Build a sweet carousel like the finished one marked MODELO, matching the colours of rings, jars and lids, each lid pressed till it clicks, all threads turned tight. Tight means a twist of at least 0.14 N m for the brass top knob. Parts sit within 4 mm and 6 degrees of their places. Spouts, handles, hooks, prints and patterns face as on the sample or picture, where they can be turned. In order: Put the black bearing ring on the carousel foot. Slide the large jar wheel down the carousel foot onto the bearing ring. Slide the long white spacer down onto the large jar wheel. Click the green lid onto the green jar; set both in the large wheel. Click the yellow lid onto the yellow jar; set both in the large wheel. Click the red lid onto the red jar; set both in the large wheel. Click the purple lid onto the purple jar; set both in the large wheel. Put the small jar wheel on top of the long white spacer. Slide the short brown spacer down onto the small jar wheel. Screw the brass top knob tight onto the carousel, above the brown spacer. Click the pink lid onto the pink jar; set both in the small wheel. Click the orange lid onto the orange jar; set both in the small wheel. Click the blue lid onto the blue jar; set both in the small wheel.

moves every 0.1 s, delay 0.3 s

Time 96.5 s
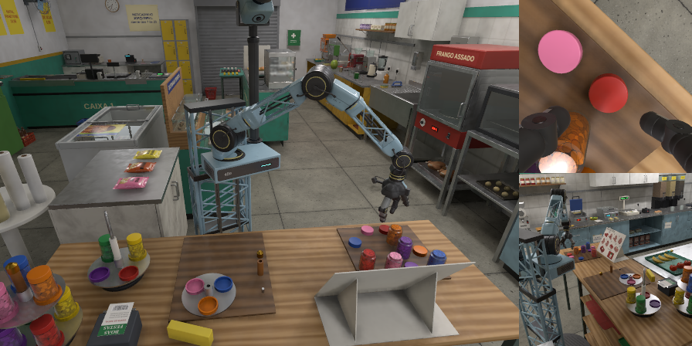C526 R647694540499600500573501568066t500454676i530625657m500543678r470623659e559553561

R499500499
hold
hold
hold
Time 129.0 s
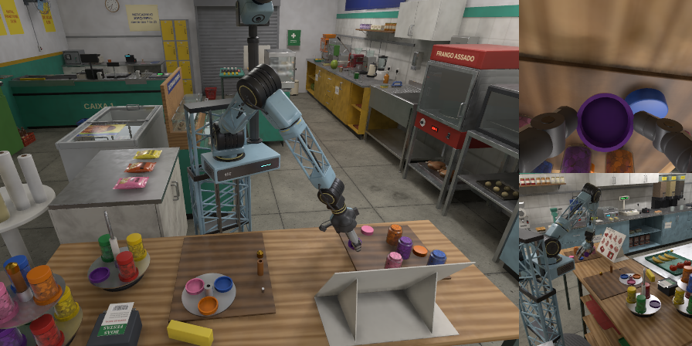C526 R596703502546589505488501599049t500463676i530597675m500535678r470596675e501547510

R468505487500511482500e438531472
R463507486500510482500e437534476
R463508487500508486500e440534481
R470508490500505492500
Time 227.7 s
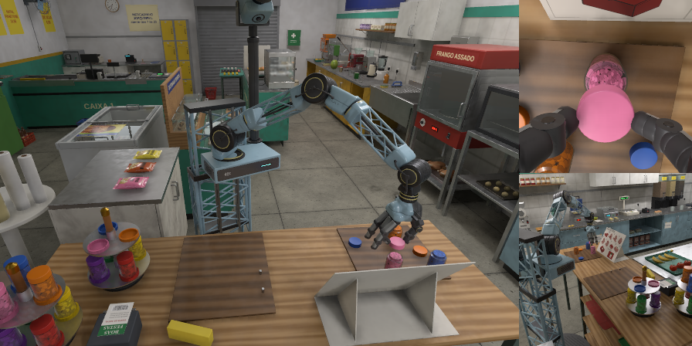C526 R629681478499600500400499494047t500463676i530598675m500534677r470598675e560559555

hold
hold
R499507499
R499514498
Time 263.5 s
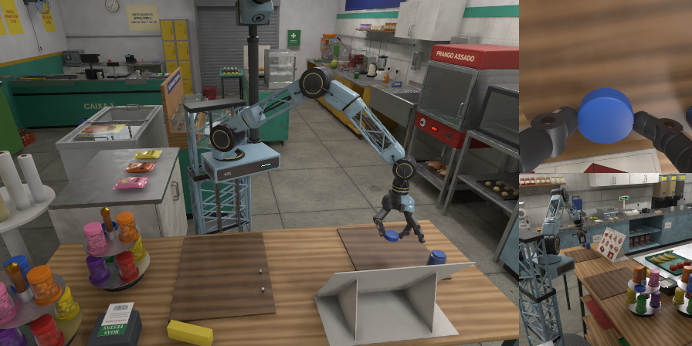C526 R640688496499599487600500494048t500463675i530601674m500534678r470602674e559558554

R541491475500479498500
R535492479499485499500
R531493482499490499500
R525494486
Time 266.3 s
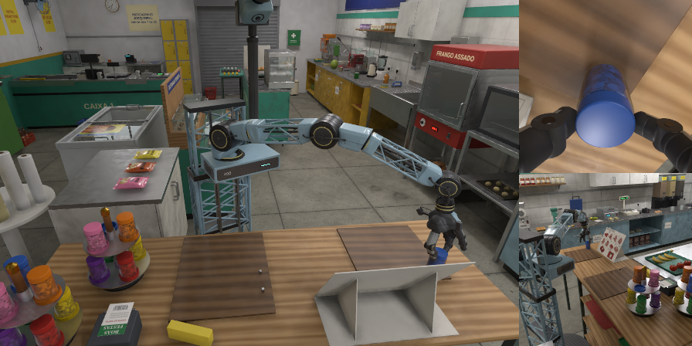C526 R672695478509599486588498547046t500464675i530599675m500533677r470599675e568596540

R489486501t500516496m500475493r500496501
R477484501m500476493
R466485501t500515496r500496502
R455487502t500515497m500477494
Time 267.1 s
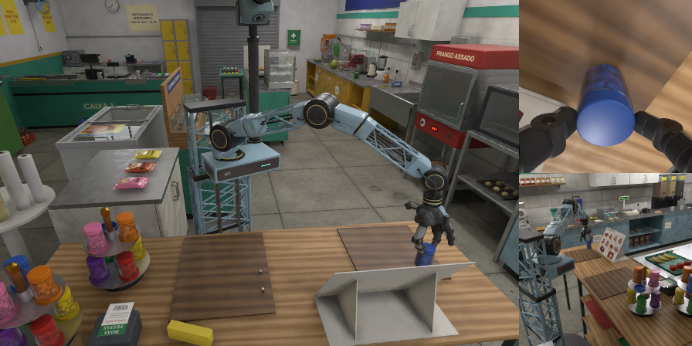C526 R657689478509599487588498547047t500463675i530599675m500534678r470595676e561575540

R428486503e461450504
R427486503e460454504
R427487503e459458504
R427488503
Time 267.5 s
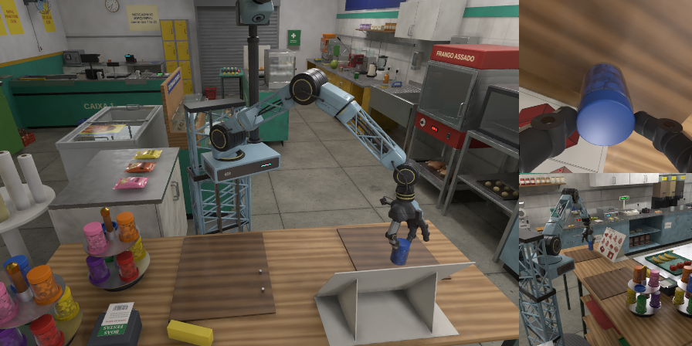C526 R627683480510599486588498547048t500463676i530599675m500534678r470594676e543548541

R427488503
R428487504501500500500
R428487504
R428487504500500500500
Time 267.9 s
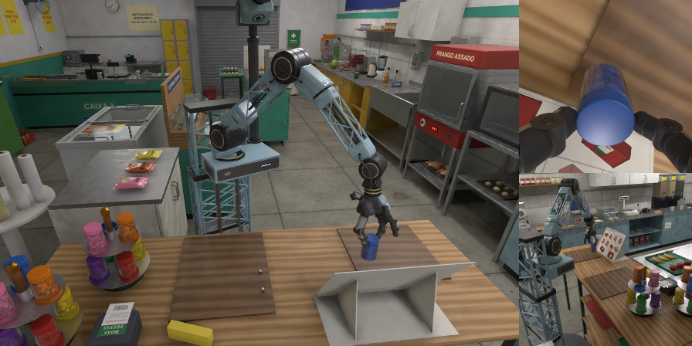C526 R598679481510599486588498547048t500463676i530599675m500534678r470594676e525531543

R428488504
R428488505
R427487504
R427487505
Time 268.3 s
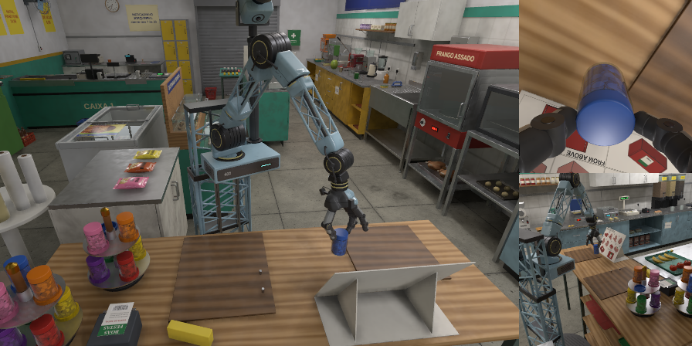C526 R573674483511598486588497547048t500463676i530599675m500534678r470594676e511522545

R428487506
R429488506
R431488506e466485521
R433488505e470486523
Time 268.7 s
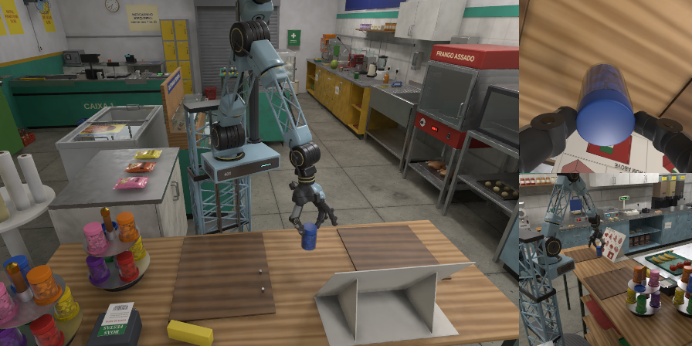C526 R539669486511598486588497547048t500463676i530599675m500534678r470594676e488510552

R435487506e471488523
R434488506e471489523
R434488506
R435488506
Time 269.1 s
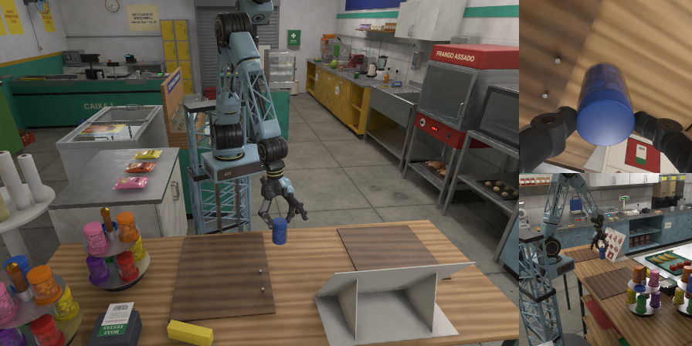C526 R516665488511598486588497547048t500463676i530599675m500534678r470594676e477505559

R434487507
R431487508
R429487508
R428487508
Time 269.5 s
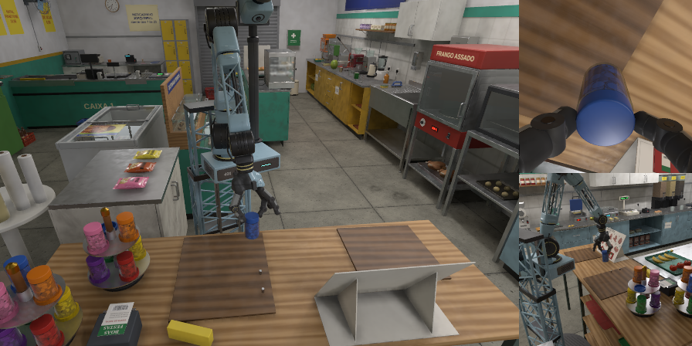C526 R485660491511598486588497547048t500463676i530599675m500534678r470594676e464501571

R428487508
R427487508
R428487508
R428486507
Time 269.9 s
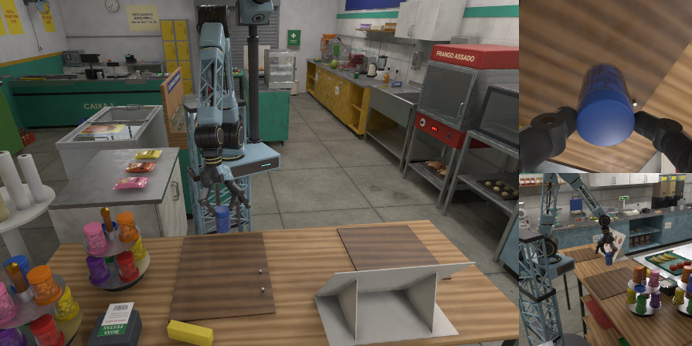C526 R460655494511598486588497547048t500463676i530599675m500534678r470594676e459499578

R428486505
R427486505
R426486503
R426486501
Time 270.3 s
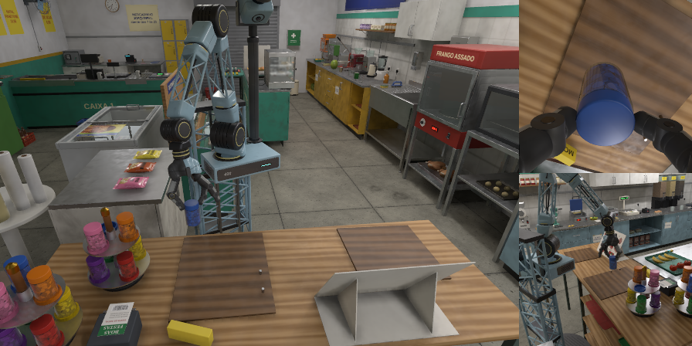C526 R431650498511598486588497547048t500463676i530599675m500534678r470594676e454498582

R427487499
R427487497
R432487494
R443488493
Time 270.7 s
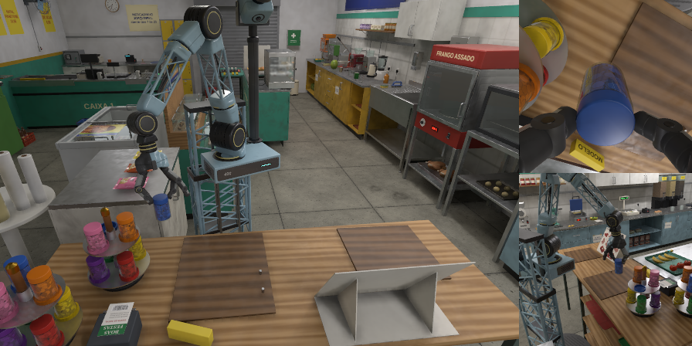C526 R398644500511598486588497547048t500463676i530599675m500534678r470594676e445500578

R453490492e476508490
R457491490e473509494
R454490486e469511492
R454490482e470512488
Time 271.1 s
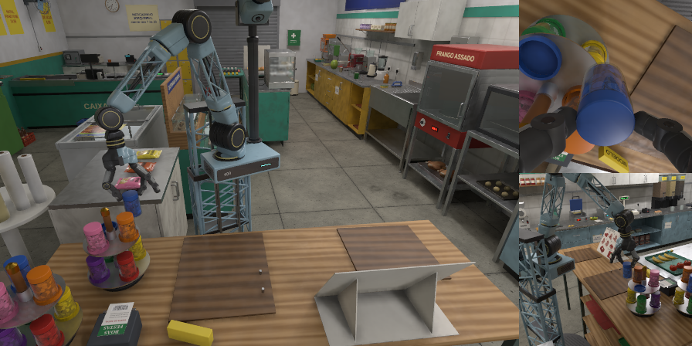C526 R376639498511599487588497547048t500463676i530599675m500534678r470594676e438503573

R465492482
R479495486
R492497493
hold
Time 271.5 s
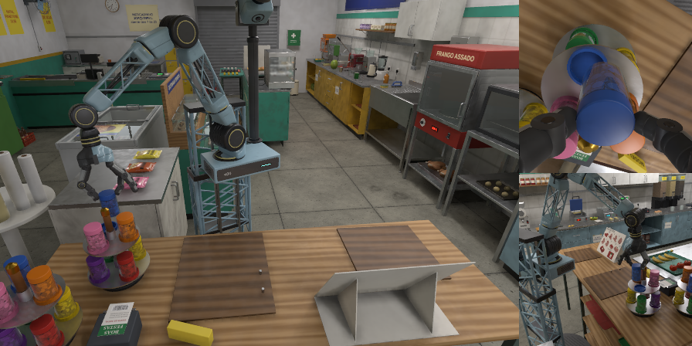C526 R357636491510599487588497547048t500463676i530599675m500534678r470594676e423508568

R500499500
hold
hold
hold
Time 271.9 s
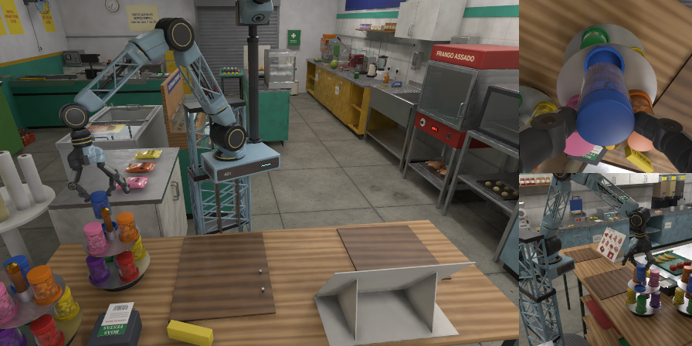C526 R354635490510599487588497547048t500463676i530599675m500534678r470594676e422509566

hold
R501499500
hold
hold
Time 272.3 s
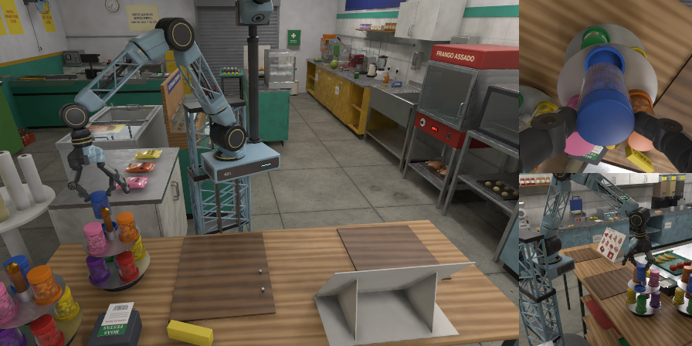C526 R354635490510599487588498547048t500463676i530599675m500534678r470594676e422509566

hold
R501501501
R501509501
R501518501501500499500
R500527500
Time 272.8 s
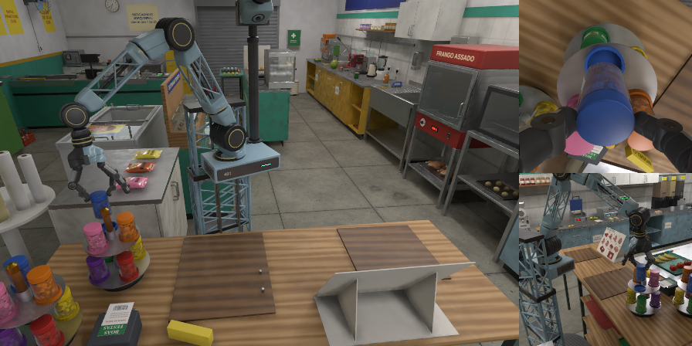C526 R355635490510599487588498547048t500463676i530599675m500534678r470594676e422509566

R500530500e484509494
R500525500
R500516501
R501511501
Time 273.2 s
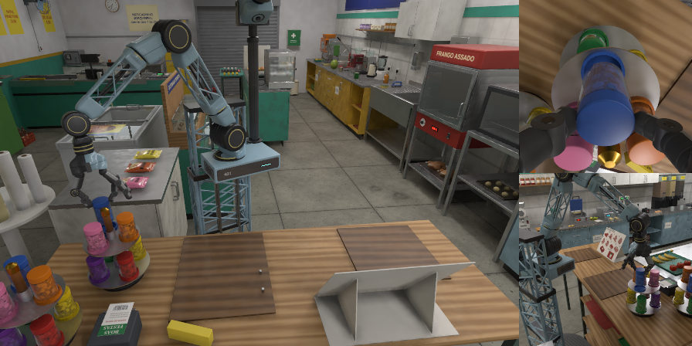C526 R355643490511599488588496547048t500463676i530599675m500534678r470594676e419511564

R501510500
R500506500
hold
hold
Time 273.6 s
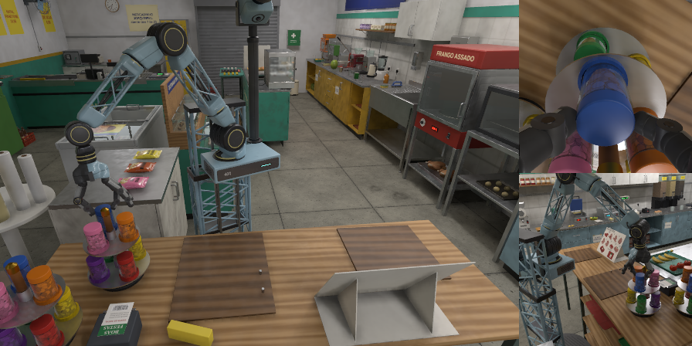C526 R355651490511599488588496547048t500463676i530599675m500534678r470594676e415513562

Rt500510498m500483495e496501504
Rt500503500m500494499
R500499501t500499500m500501500e494500506
R500497500e495499506
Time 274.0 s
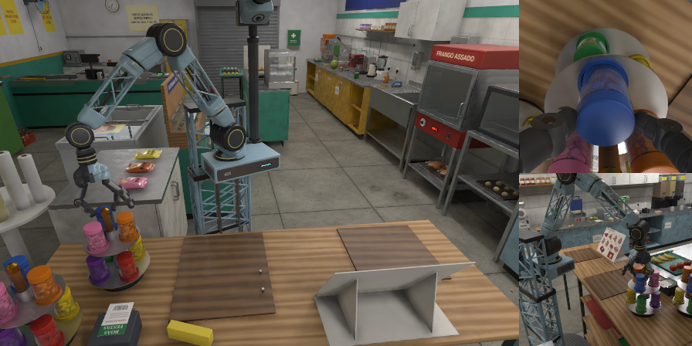C526 R355651490510599488588497547047t500463676i530599675m500534678r470594676e414514562

R500490500t500499500e496498510
R501481501m500500499e501495514
R506465506t500497500m500502500
R511454512t500494500i500508495m500506500r500510495
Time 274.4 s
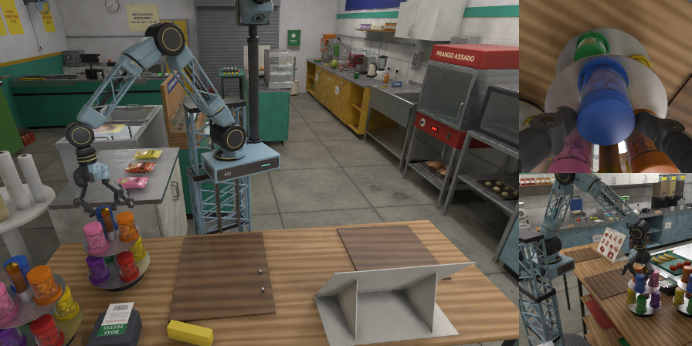C526 R355650490511599488588496547052t500461676i530599675m500537678r470594676e412513565

R514448515t500490500i500514491m500510501r500517491
R514450515t500488500i500515490m500512500r500517491
R511461511i500516489r500516489
R507475508i500513490m500506500r500514489
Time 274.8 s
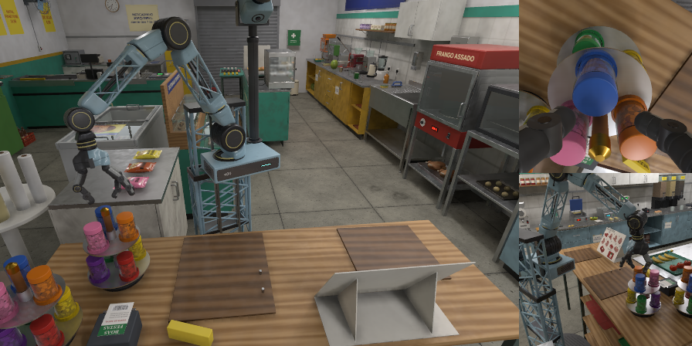C526 R358636493510599487588497547058t500458676i530602673m500539678r470598675e418509571

R503488504i500510492r500512491
Rr500508493
Ri500505496r500504497
Rt500499500
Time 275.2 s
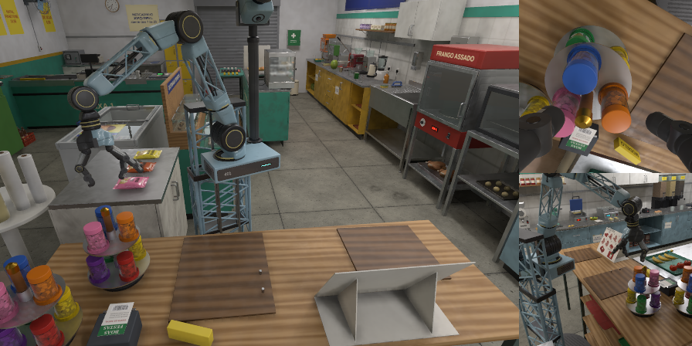C526 R362622497510599487588497547078t500449676i530621660m500550678r470618662e428504579

Ri500502498r500501499
hold
hold
hold
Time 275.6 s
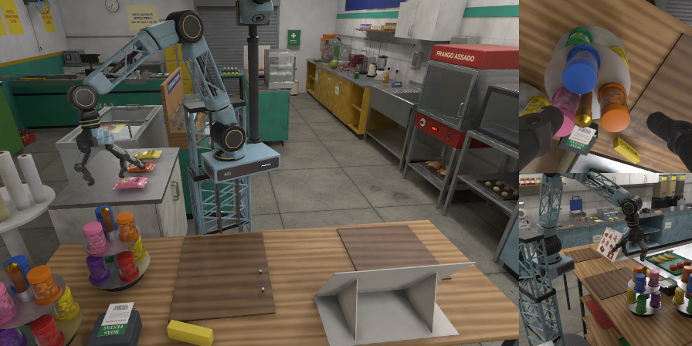C526 R362622497511599487588497547079t500448676i530625657m500550678r470624657e429503579

hold
hold
hold
hold
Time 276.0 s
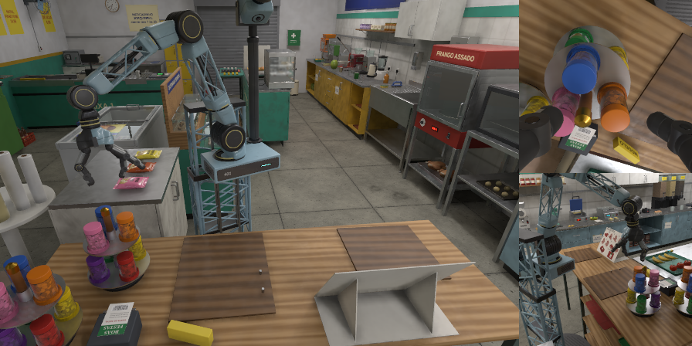C526 R362622497511599488588496547079t500448676i530624657m500550678r470624657e429503579

hold
hold
hold
hold
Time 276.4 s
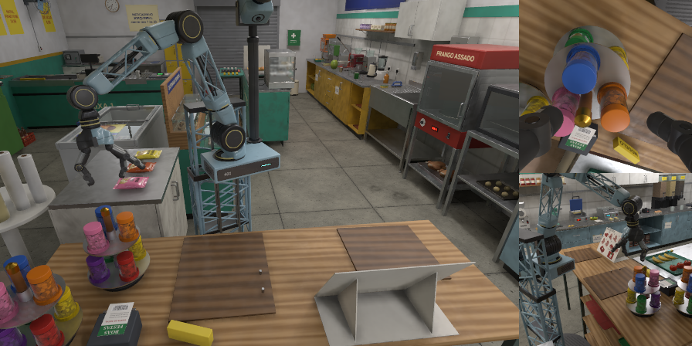C526 R362622497511599488588496547079t500448676i530624657m500550678r470624657e429503579

done
